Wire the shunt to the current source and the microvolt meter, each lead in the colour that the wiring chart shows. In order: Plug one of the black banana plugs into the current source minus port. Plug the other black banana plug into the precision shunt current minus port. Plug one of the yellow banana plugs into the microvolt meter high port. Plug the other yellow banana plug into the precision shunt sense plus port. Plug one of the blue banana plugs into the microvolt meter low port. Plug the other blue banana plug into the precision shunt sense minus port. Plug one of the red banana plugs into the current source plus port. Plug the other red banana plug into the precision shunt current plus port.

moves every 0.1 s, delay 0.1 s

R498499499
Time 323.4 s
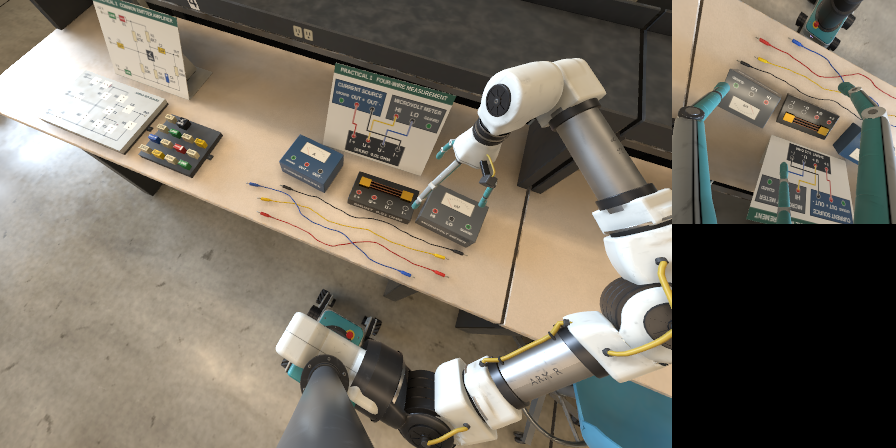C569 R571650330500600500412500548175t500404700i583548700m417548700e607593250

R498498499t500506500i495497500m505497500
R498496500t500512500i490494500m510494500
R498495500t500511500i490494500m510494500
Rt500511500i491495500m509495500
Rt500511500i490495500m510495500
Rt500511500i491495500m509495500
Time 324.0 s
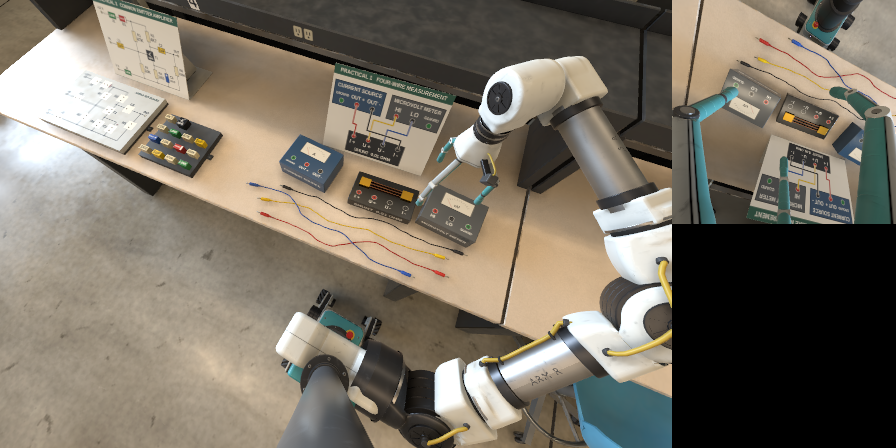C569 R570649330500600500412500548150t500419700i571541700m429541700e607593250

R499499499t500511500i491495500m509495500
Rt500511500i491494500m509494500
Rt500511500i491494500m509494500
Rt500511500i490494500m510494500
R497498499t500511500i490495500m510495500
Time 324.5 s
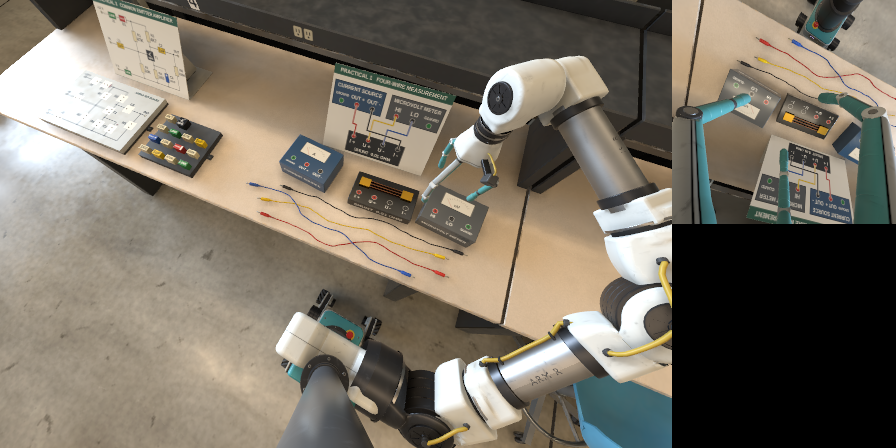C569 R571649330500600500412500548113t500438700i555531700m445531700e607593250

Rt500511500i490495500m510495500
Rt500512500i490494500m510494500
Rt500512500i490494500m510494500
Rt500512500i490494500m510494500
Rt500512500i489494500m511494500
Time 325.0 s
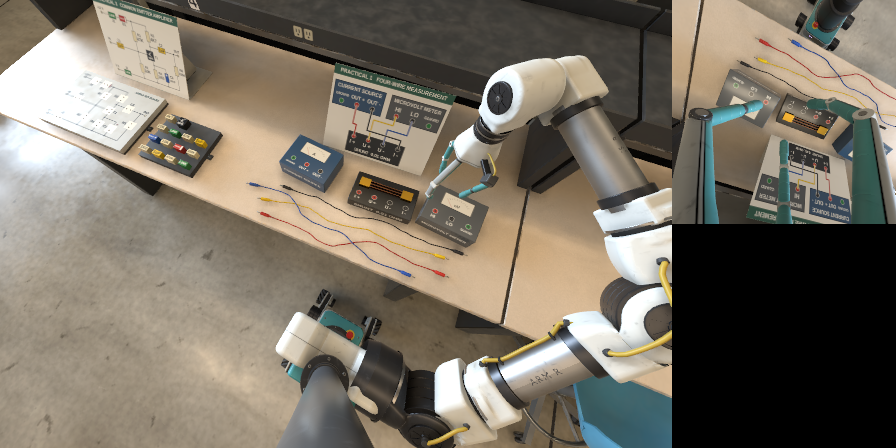C569 R570649330500600500412500548075t500458700i538522700m462522700e607593250

Rt500513500i489494500m511494500
Rt500513500i489494500m511494500
Rt500506500i490494500m510494500
Rt500504500i495497500m505497500
Rt500504499i497498499m503498499 B499503500
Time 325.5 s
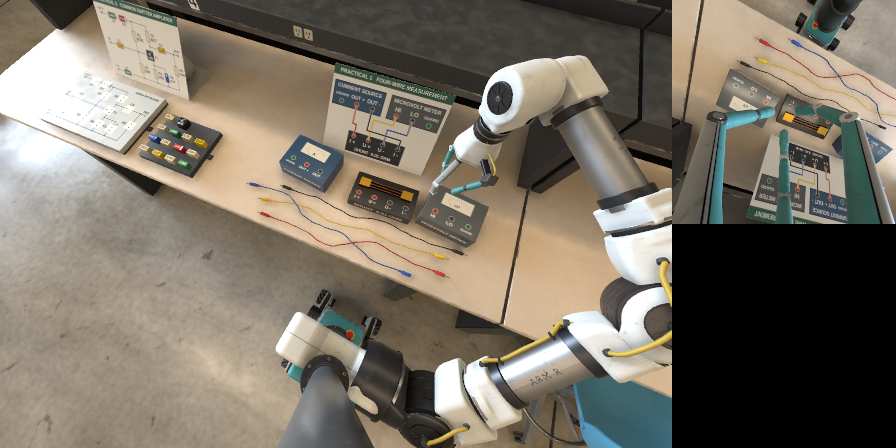C569 R570649330500600500412500548038t500477700i523513700m477513700e607593250

Rt500510497i491494496m509494496 B495512501
Rt500499500i499499500m501499500 B489524502
Rt500496501 B484537502
B480548503
B476555504
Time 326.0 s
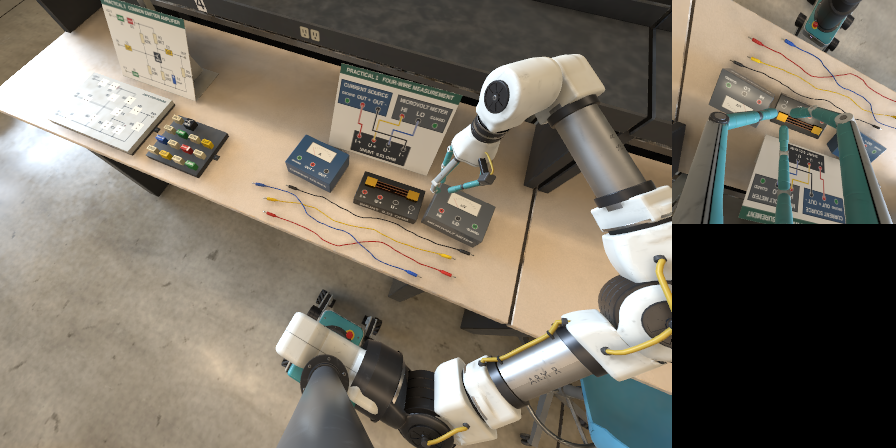C568 R567649331499600500412499548026t500480699i517509699m483509699e601593253

B474557504
B475557504
B476553504
B479547503
B483538503
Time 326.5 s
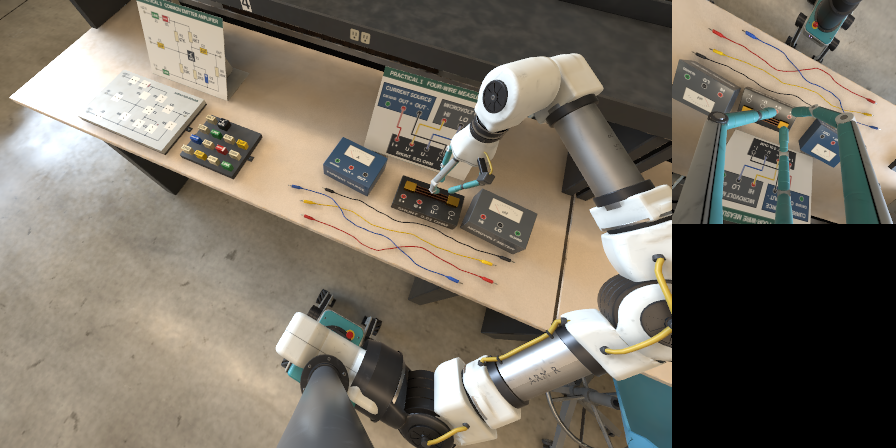C569 R569649331500600500412500548028t500480699i518510699m482510699e603593252

B488527502
B493514501
hold
hold
hold
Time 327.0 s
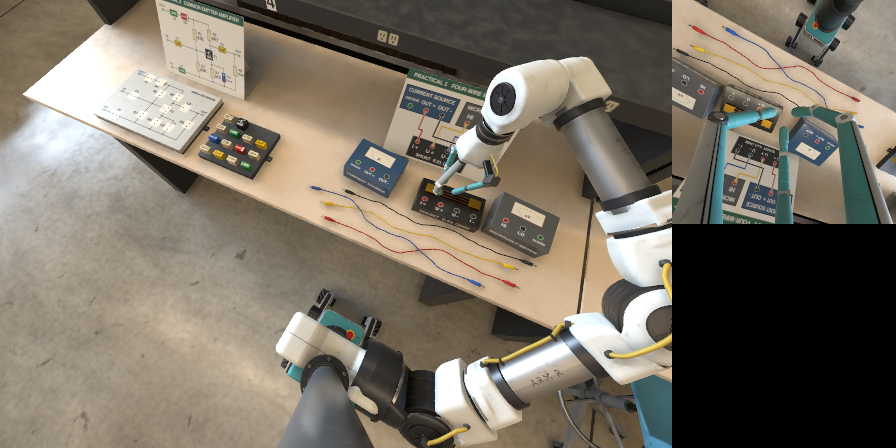C569 R573649329500600500412500548028t500480699i518510699m482510699e611593248

hold
hold
hold
hold
hold
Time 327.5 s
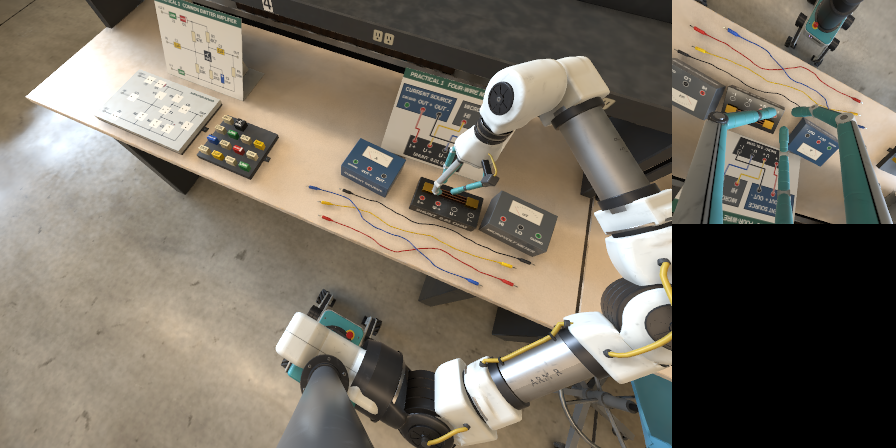C569 R570649330500600500412500548028t500480699i518510699m482510699e607593250

hold
hold
R498499500
R496502502500497499500
R492510509501491499500
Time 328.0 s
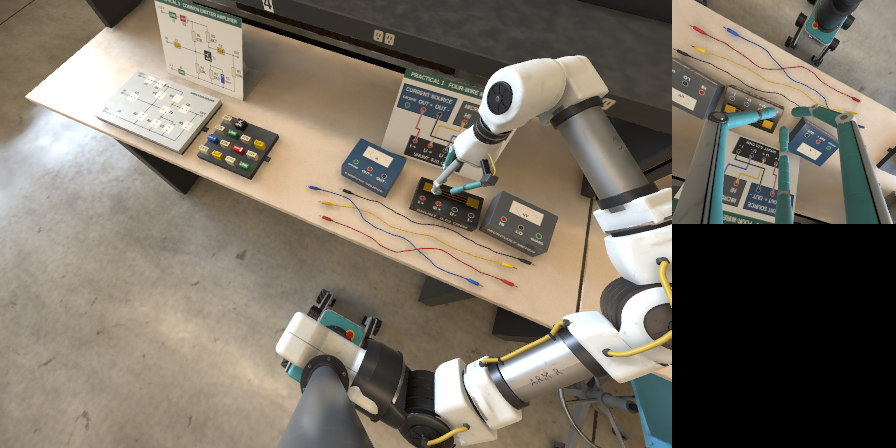C569 R570649330500600500412500548028t500480699i518510699m482510699e607593250

R485521518502482498500
R476533527503473497500
R467543535504463496500
R457552540505455496500
R448558542506448496500e488535546
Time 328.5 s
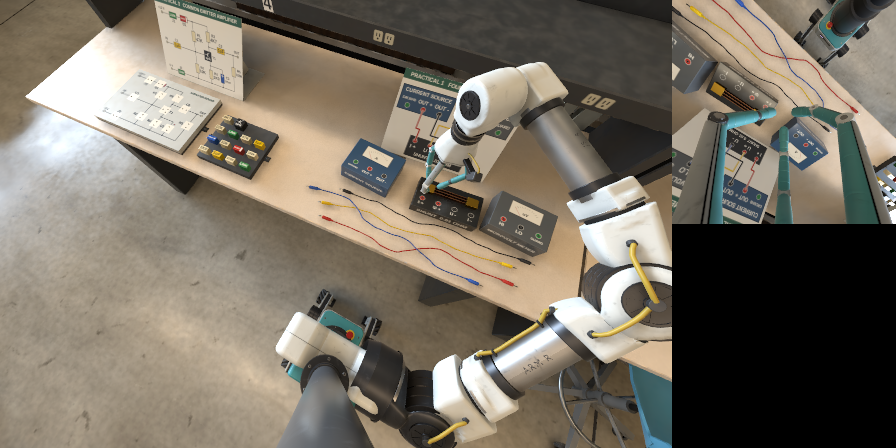C569 R565657337502600502404501527028t500480699i518510699m482510699e604597259

R439561541507444496500e486540547
R432561537508442497500e484544546
R428558532509444498500e483543541
R428552525510447499500e483542536
R433543519510453500500e484538530
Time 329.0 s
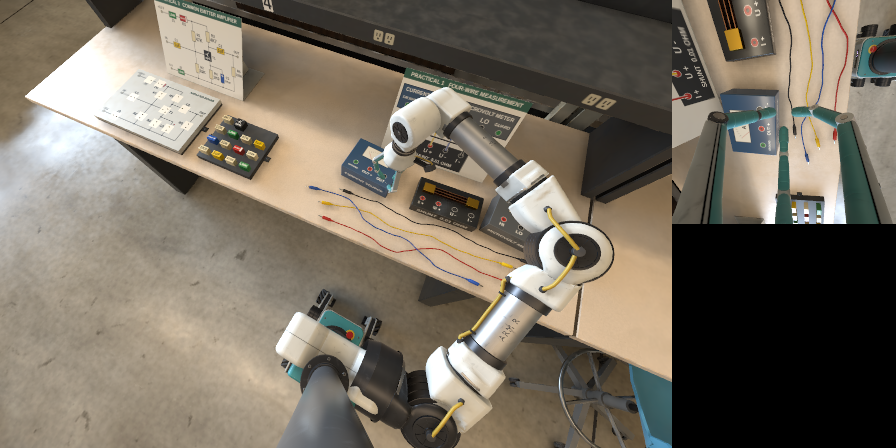C569 R539684356501599514417508445028t500479699i518510700m482510700e597612278

R443533512509461501500e488534523
R456523508507471501500e492527516
R472514503505482501500
R485507501
hold
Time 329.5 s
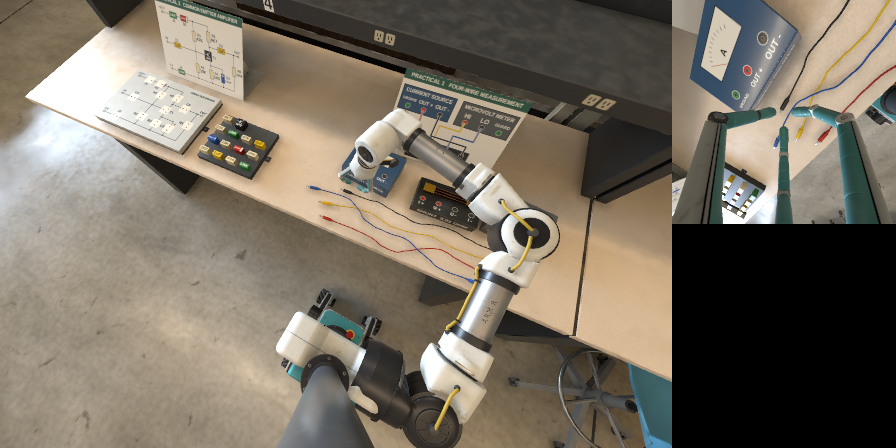C569 R517699362490597522457516411028t500479699i518510700m482510700e591626288

hold
hold
hold
R499502500e501508502
R499510500e503520505
R499521500499500500500e506534508
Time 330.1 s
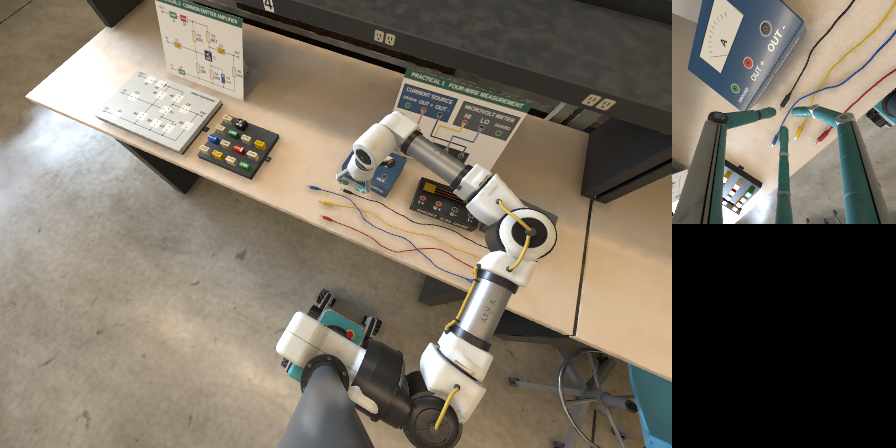C569 R515700363489597523459517410028t500479699i518510700m482510700e591627289

R500529500e507543510
R500531501e508543510
R498529500e508542510
R498525499e507540510
R498516499e506535509
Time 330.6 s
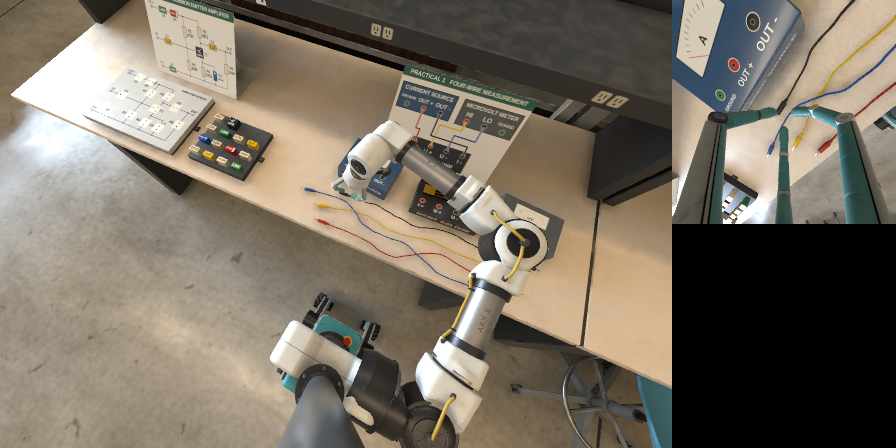C569 R511701355489597523459516410028t500479699i518510700m482510700e590632285

R498505499501500499500e504523506
hold
hold
hold
hold
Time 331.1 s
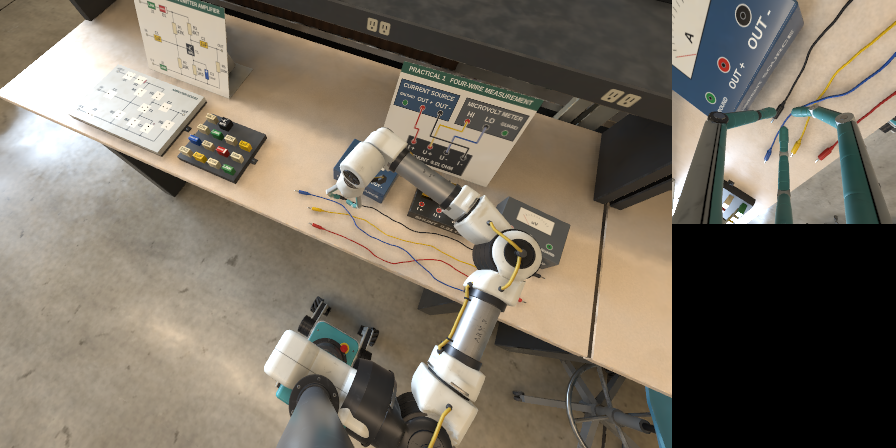C569 R508698348490597523460517410028t500479699i518510700m482510700e588634281

R498507502t500501500i499500500m501500500
R498512504t500503499i495497498m505497498
R497518506t500501500i499500500m501500500
R497519507500499500500
R497519506
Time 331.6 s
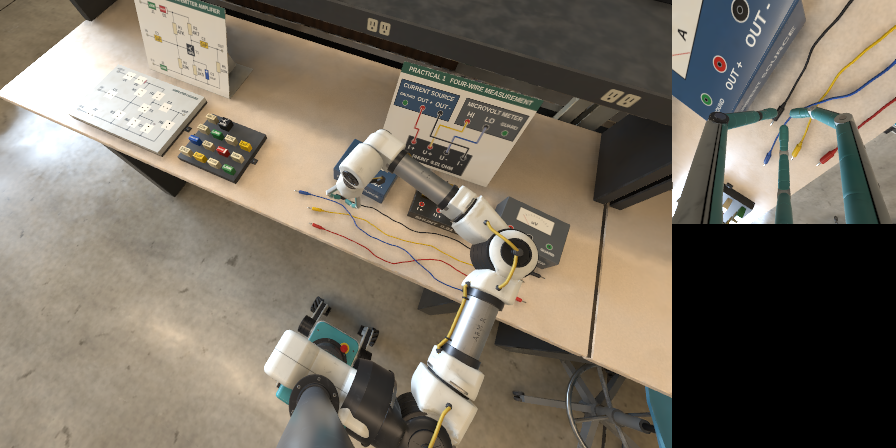C569 R507702350490597523460517410022t500481699i515508698m485508698e587636282

R497517505
R497514503
R497511502
R498507501
hold
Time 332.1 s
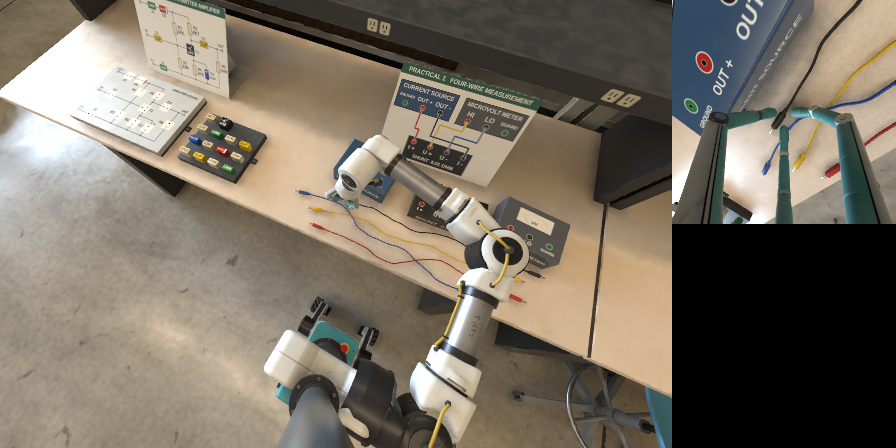C569 R506708352489597523460517410026t500481699i516510699m484510699e586640283

Ri502501501
hold
Ri504501502
hold
R499503500i505502502
R499505500i505502503
hold
Ri506503503
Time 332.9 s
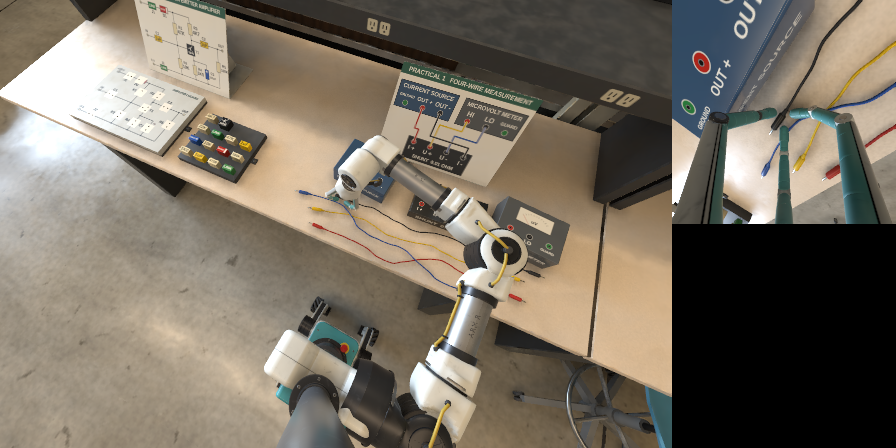C569 R506709352489597523460517410024t500481699i514508698m484510699e586641284

R498505501
Ri508504504
hold
Ri508505504
R499505501i509505504
R499504501
R498503500500500501500t500499500i511506505m499501500
R498502497499500504500i511507505
R498503494499500508500i512507505
R498504491498499511500i511508504m499500500
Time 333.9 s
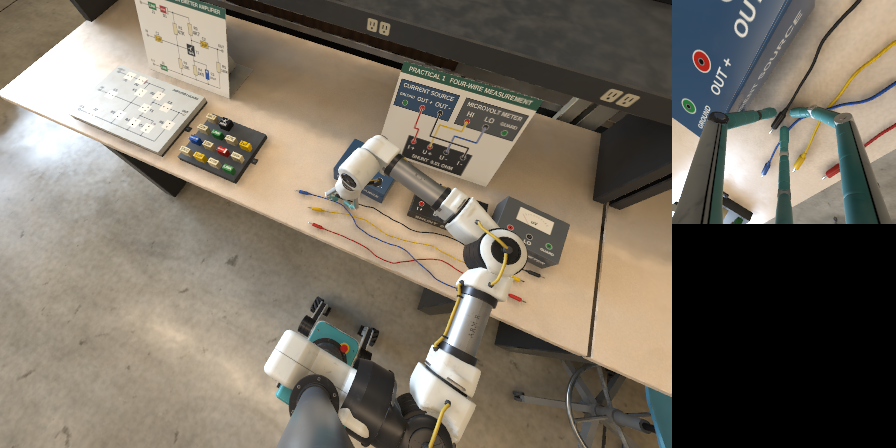C569 R506709352488597523460516410026t500480699i516507699m483510699e586641284

R498504489497499513500i511511504
R497504488497498514500i511513504
R497504488497499513500i511514504
R498505491498499509500i512514504
Ri513514504
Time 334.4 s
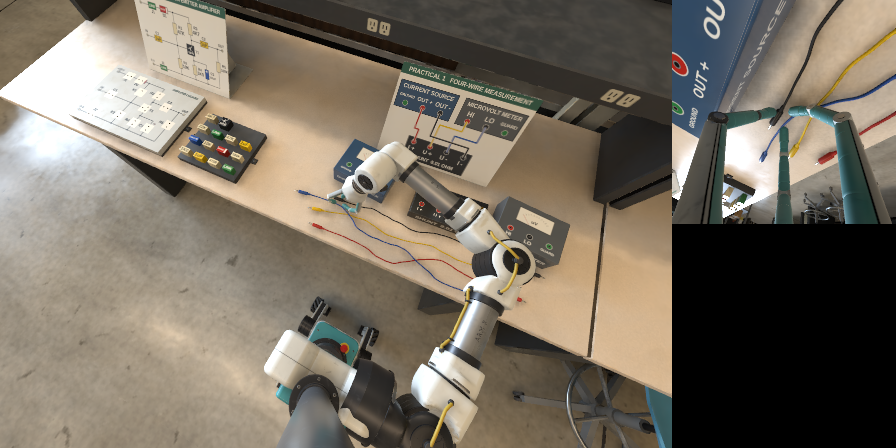C569 R505709349473594520459507409026t500480699i516505699m482510699e594649279

R498504499i514514504
R499504501
R499504501i515514505
Ri515513505
Ri516512504
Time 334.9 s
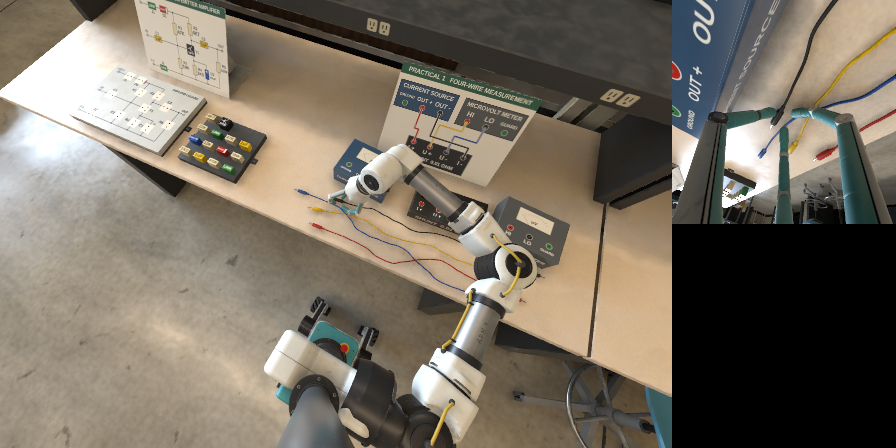C569 R504709348467593519460504409027t500480699i515510699m482510699e596650278

hold
Ri517512504
hold
R500506500499498500500i517511505
R501508503499494500500i518511505
R502509504499493500500t500505500i502500502m504497500
R501509503500495500500i499496501
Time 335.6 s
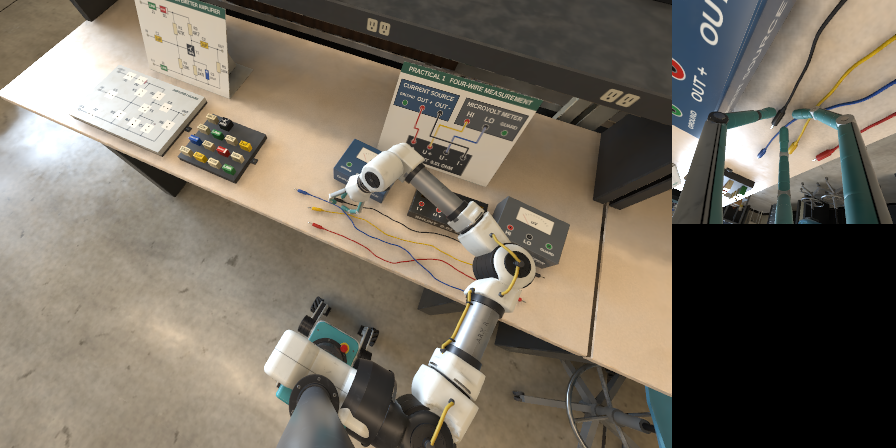C569 R505709349466593517463503407028t500480699i515513699m482510699e595651279

Rt500505500m504498500
Rt500505500i501495502m505498500
Rt500505500i502496502m504498500
Rt500499500m500499500
Rt500504498i501496500m506496497
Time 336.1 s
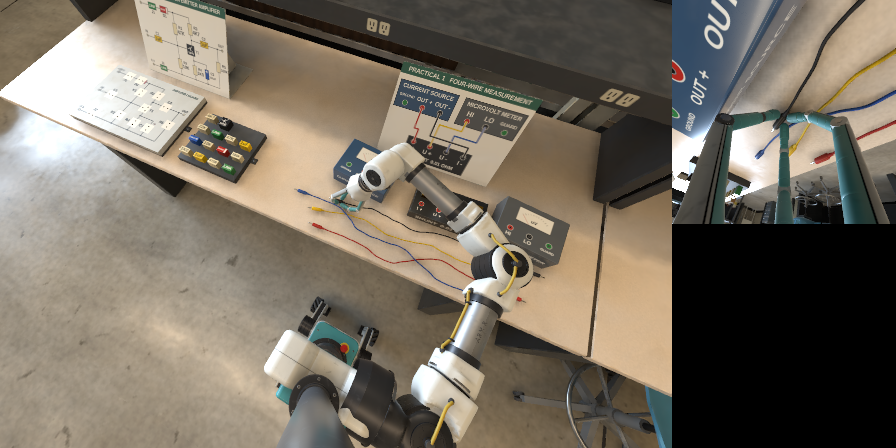C569 R505710350466593516466503406013t500487700i506508698m488508700e595652279

Rt500512495i492491496m516490493
Rt500520493i483487492m523486490
Rt500521492i482486491
Rt500520493m516486492
Ri483486491
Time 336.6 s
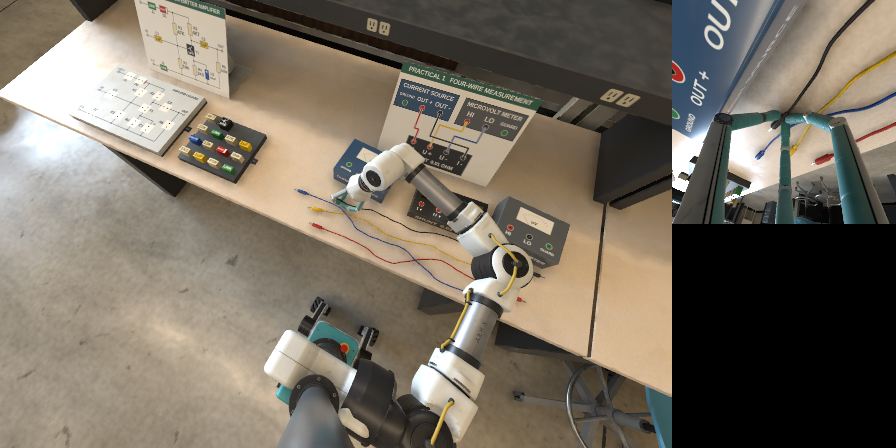C569 R505710349466593516466504406006t500488698i504507697m494506698e595652278

Ri484485491m516485492
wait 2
R499493498
R499483496i484485491m515484492
R500466493502501498500
R503452490506503495500t500514496i493489496m508489496
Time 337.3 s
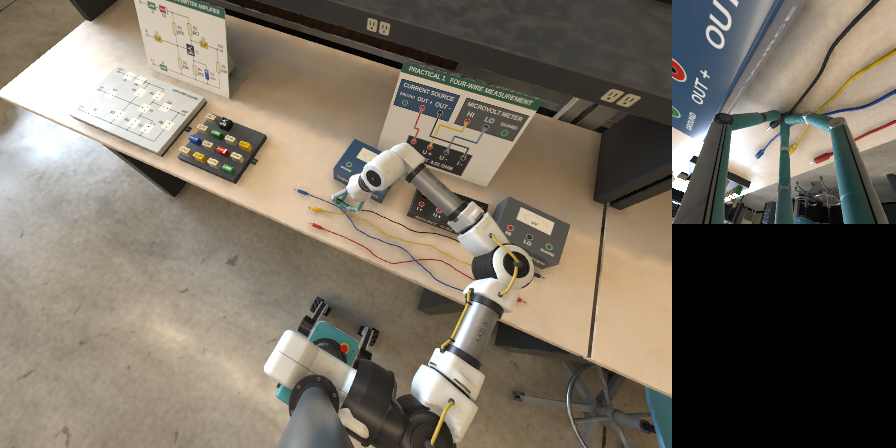C569 R505708349466593516466504406006t500488698i502506696m493505698e595651278

R509441488514507488500i494489496
R515437488521511481500t500517494i493488496m511489495
R521440489527514476500t500519493i491487494m514488493
R525448492530515473500t500521492i489485493m516486492
R524460496529508471500t500522491i488484492m517486491
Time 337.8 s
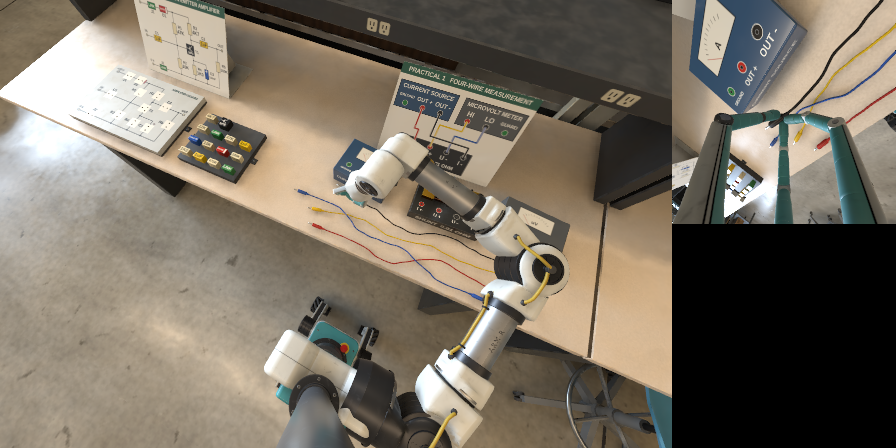C569 R511686346486591539459530414006t500487699i502505696m492504698e597629273

R522470500525500467500m517485491e479445488
R518479503519491463500t500521492
R515485504513486460500
R512490505507483459500
R511493505502482458500t500514495i496488496m508490495
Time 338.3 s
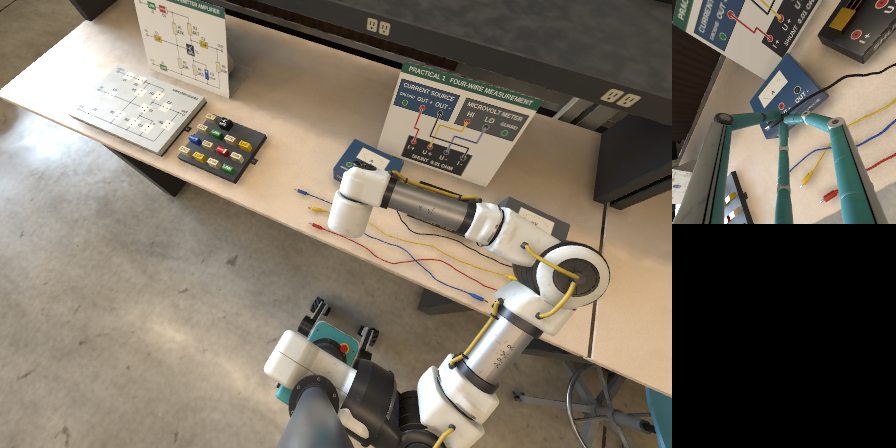C569 R524671348523568569486573433005t500487699i502505696m492504698e589606268

R510495506498482458500i496487496
R509497507496483457500t500517494e471477500
R509499508494484457500m508490496e468478500
R508501508492485457500e467480501
R508503508490485458500e468485502
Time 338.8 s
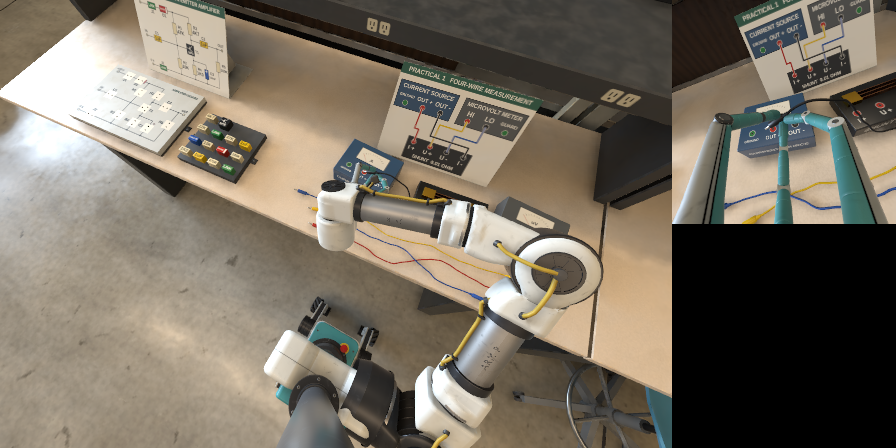C569 R529668351539551577542564436006t500487699i502505696m492504698e576596268

R508505509488486459500e470487502
R508508510485485461500
R509512511482485463500
R509517512482487469500
R509522512485489476500t500518494i496487496m507490496
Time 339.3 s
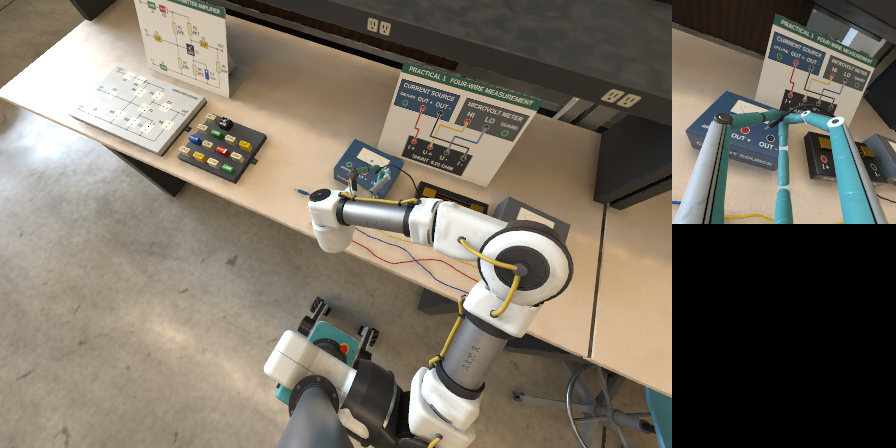C569 R534670355548537580581515444006t500487699i502505696m492504698e564590268

R507523511491493485500
R504523509
R502515505
hold
hold
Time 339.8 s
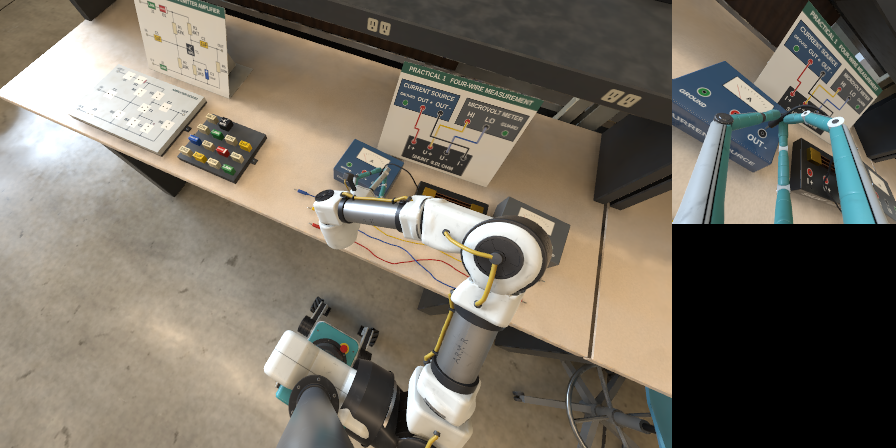C569 R538680360549536580587482455006t500487699i502505696m492504698e561593272

Rt500518493i497486496m506490496
hold
hold
hold
R498502500497498497500
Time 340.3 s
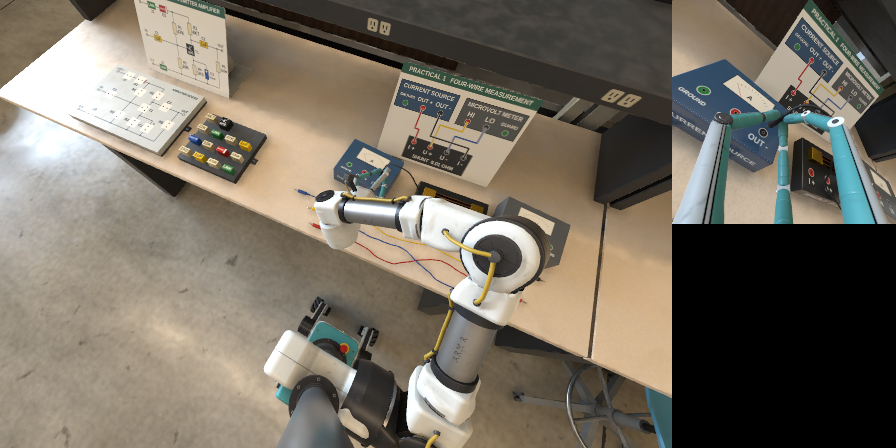C569 R538680360548536580587483455006t500487699i502505696m492504698e561593272

R498505500495497494500
R498506500495497494500
R498505499
R498504499
R499505499500500499500e496502503
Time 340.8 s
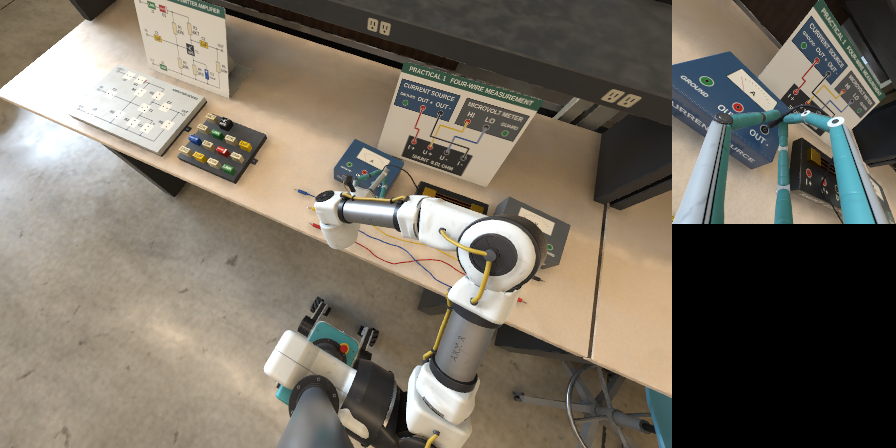C569 R538682360548537579588475458006t500487699i502505696m492504698e560593272

R499506500
R499506500
hold
Ri495485495m507489496
Rt500520493i493483494m509487495
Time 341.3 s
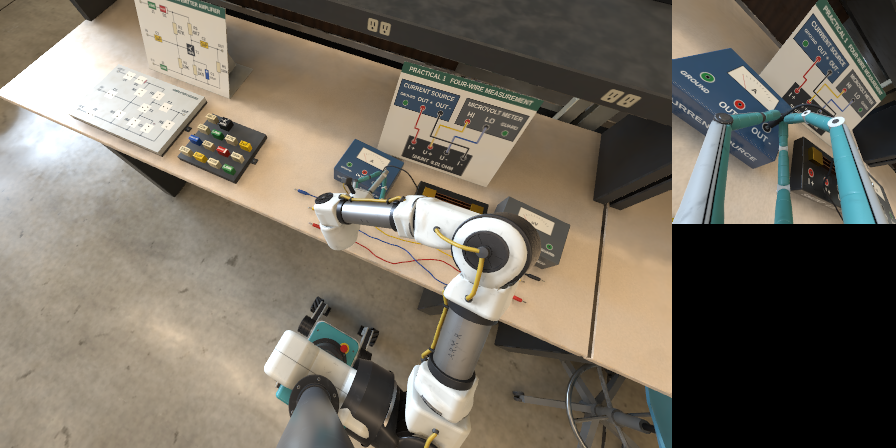C569 R538684361549537579587475458006t500487699i503505696m492504698e559594274

Rt500521492i490482492m512486493
Ri489481492m513485493
hold
R498503499i490481492m512485493
R498506499
R498509499
R498510500
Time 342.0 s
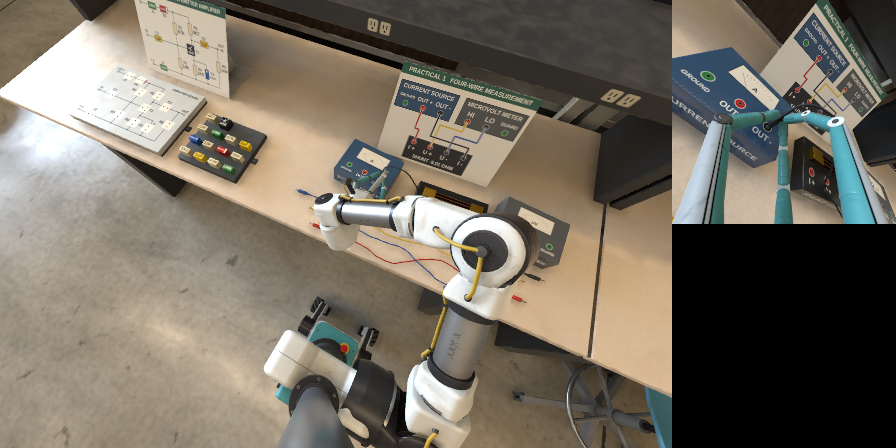C569 R538685361549537579587475458005t500487699i502505696m492503698e559595274

R498508499
hold
R499504500t500511496i494491496m505492497
R499500500t500499500i499500500m499500500
R499498500i501500500
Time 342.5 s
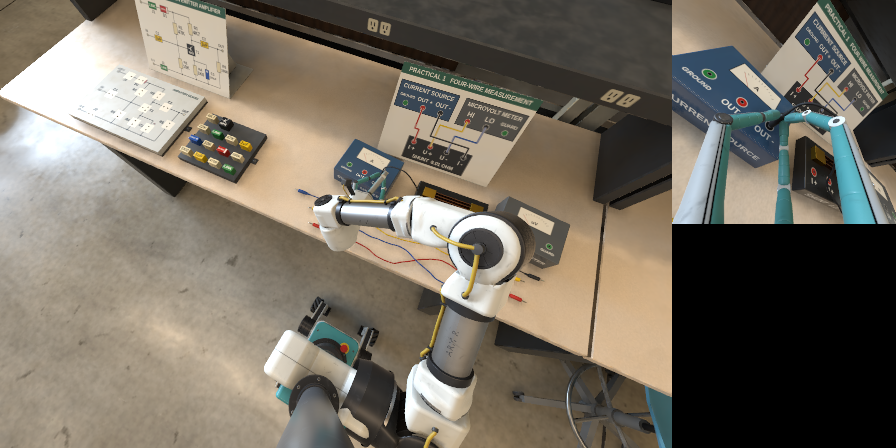C569 R538686361549536580587475458006t500486699i504505696m493504698e558596276

Rt500499500i501500500m498500500
R498497500498503502500t500499500i501500500m497500500
R497496501495509505500t500498500i502500500m497501500
R496494504491516510500t500496500i504501500m496502500
R495492506488522514500t500497500
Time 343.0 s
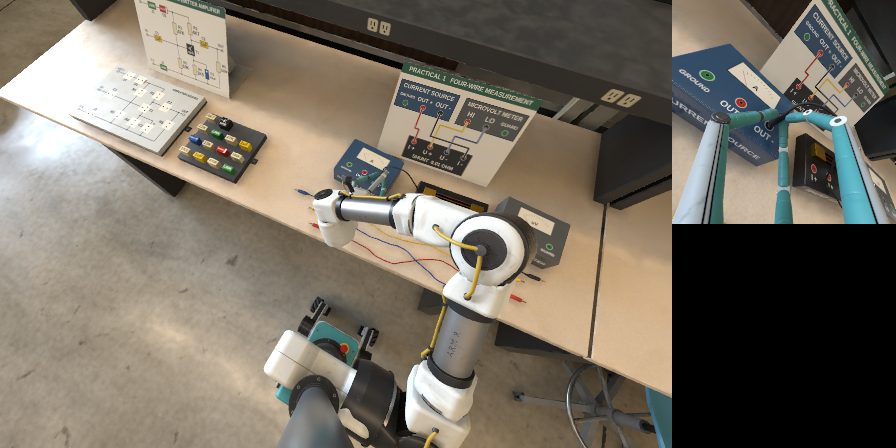C569 R538686361552541575586477454013t500483699i506507697m489505698e559596275

R495491507486528519500t500500499i502501500m499501500
R496491507486533523500t500502500
R498492508487536526500i503501501m497502500
R499492508488537527500t500500501i505501502m497502501
R501493508490538528500t500499501i506501502m497502501
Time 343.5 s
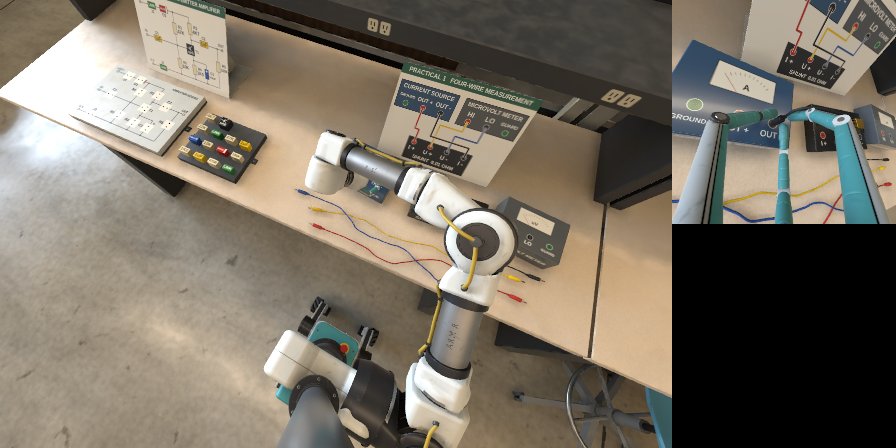C569 R538684361560570538563488423019t500482699i510508697m486508698e559603279

R502493507493539529500i505501501
R504494506496539530500t500499500i503501501m499501500
R505494505498539530500
R506495503500538529500
R506496502502536526500i501500500
